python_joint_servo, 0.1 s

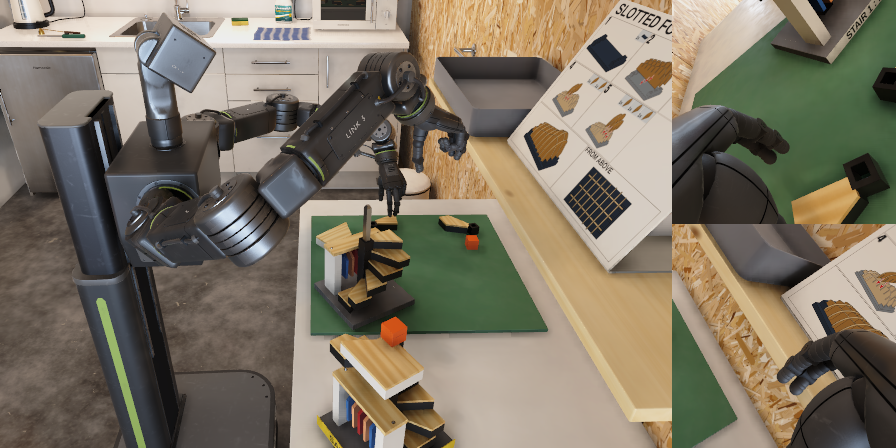R joints 132 49 -97 87 104 -72 17, 550 -201 1180, 13 6 -99, 90 42 14, 60, tips 12 3 104, 19 76 105, 5 75 105, -8 33 55, -18 33 50. L joints 83 55 -87 81 118 -64 -60, 554 250 832, 0 0 -100, -22 98 0, 74, tips 13 4 105, 20 -82 106, 5 -82 105, -8 -33 55, -18 -33 50. Torso joints 596. Base. Camera 318 -1010 1561, 6 85 -53, 100 -7 1
right.servo_j([2.307, 0.849, -1.690, 1.525, 1.821, -1.263, 0.303])
right.gripper.move(0.060)
right.move_thumb(0.012, 0.003, 0.104)
right.move_index(0.019, 0.076, 0.105)
right.move_middle(0.005, 0.075, 0.105)
right.move_ring(-0.008, 0.033, 0.055)
right.move_little(-0.018, 0.033, 0.050)
left.servo_j([1.440, 0.965, -1.521, 1.413, 2.051, -1.125, -1.045])
left.gripper.move(0.074)
left.move_thumb(0.013, 0.004, 0.105)
left.move_index(0.020, -0.082, 0.106)
left.move_middle(0.005, -0.082, 0.105)
left.move_ring(-0.008, -0.033, 0.055)
left.move_little(-0.018, -0.033, 0.050)
torso.move(0.596)
base.move(0.000, 0.000, 0.000)

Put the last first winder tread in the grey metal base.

right.move_thumb(0.013, 0.002, 0.104)
right.move_ring(-0.008, 0.034, 0.055)
left.servo_j([1.413, 0.958, -1.525, 1.406, 2.046, -1.100, -1.061])
left.gripper.move(0.066)
left.move_thumb(0.013, 0.000, 0.105)
left.move_index(0.020, -0.078, 0.106)
left.move_middle(0.005, -0.077, 0.105)
